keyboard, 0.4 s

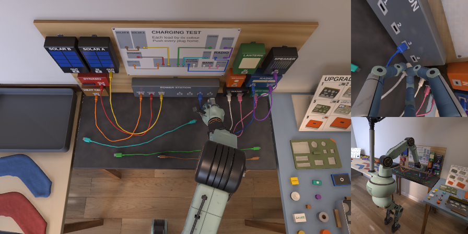R 166 1016 452, -1 56 83, 87 -41 28, 5, tips 0 -16 145, 0 0 139, -13 9 145. Base. Camera 1877, 1 94 35, 100 -1 0

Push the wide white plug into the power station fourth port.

> f4 w13 x5 thumb 0 -3 2 index 5 3 3 middle -6 2 5
